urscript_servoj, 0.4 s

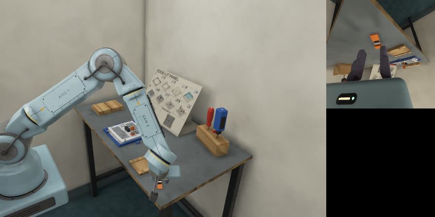R joints 20 48 -30 109 -100 -64 46, 472 -251 856, 22 36 -91, -85 52 1, 32. Torso joints 529. Base. Camera 71 -796 1481, 55 72 -43, 81 -59 4
servoj([0.3472, 0.8460, -0.5151, 1.9031, -1.7458, -1.1085, 0.8083])
rq_move(143)
set_torso([0.529])
set_base([0.000, 0.000, 0.0000])

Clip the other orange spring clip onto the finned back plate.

servoj([0.3323, 0.9064, -0.4754, 1.9032, -1.6867, -1.0451, 0.7577])
set_base([0.000, 0.000, -0.0002])
